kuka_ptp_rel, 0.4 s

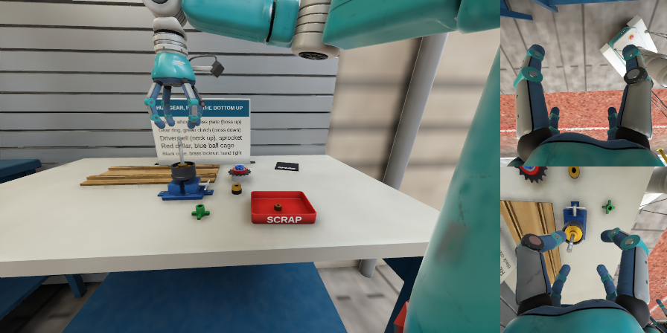R joints 90 54 -68 85 98 -97 -45, 520 -232 192, 0 0 -100, -9 100 0, 68, tips 0 -41 122, 41 0 123, 0 41 123, -41 0 123. L joints 64 51 -42 101 -99 109 -34, 471 249 130, 0 0 -100, 0 -100 0, 126, tips 0 73 123, 73 0 123, 0 -73 123, -73 0 123. Torso joints 429. Base. Head -46 18. Camera 142 -67 215, 66 -68 -32, -72 -70 0

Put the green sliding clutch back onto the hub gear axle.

R: PTP_REL {A1 -5.23, A2 4.56, A3 0.81, A4 18.85, A5 -1.09, A6 4.13, A7 12.71}
R: GRIP(68.3)
L: PTP_REL {A1 0.00, A2 -0.05, A3 -0.05, A4 -0.13, A5 -0.05, A6 -0.03, A7 -0.08}
